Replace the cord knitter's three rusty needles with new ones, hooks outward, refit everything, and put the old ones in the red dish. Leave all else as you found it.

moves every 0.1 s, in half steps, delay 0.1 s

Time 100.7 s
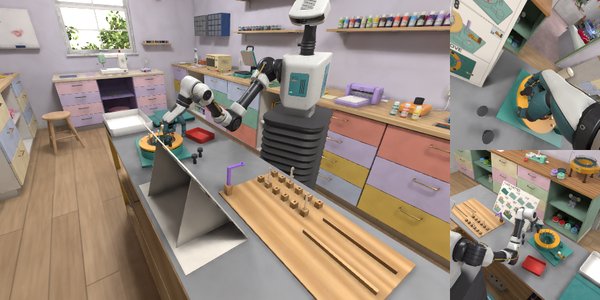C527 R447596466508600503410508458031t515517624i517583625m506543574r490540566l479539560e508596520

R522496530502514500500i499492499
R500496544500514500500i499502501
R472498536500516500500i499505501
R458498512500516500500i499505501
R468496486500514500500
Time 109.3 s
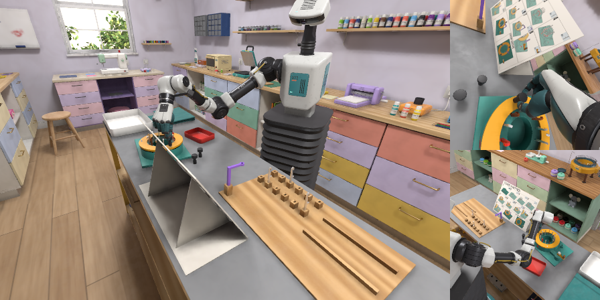C527 R437595466500600501512501401009t515530624i515565625m507543564r490541557l479540552e487579532

R504494500498424500500
R504494502498452500500m500501499r500501499l500501499
R504494502
hold
hold
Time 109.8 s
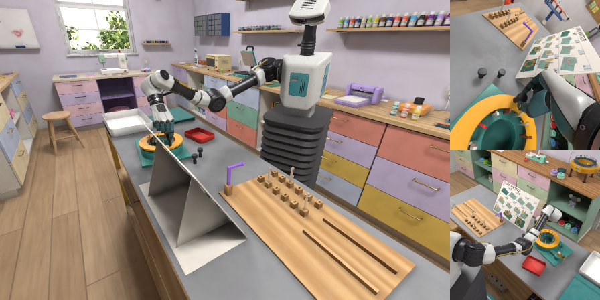C527 R437595466501600500556499417010t515530624i515565625m507545562r490542556l478542551e485570524

R504488500500506502500
R504478500500514502500
R502476502502530500500
R504478502500544500500
R504482500500546500500
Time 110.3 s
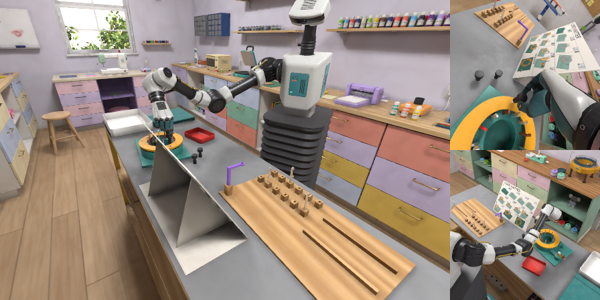C527 R437591466500600500542500409010t515530624i515565625m507545562r490542556l478542551e485574528

R504486500500538500500
R502490500500522500500
R502494500498508500500
hold
hold
